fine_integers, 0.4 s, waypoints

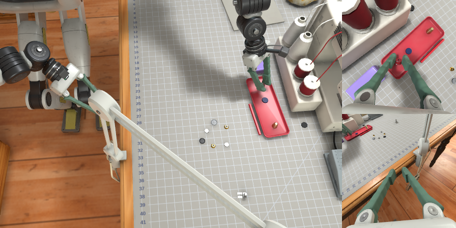R 389 243 68, 47 69 -55, 83 -56 0, 19. L 332 816 38, 33 33 -89, 69 -72 -1, 18. Camera 883 439 979, -44 4 -90, 8 100 0
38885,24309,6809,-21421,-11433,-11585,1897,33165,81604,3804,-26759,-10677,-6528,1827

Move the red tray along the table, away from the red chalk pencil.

38902,24318,6790,-21437,-11460,-11569,1897,32989,81383,3682,-24322,-10019,-10648,1624
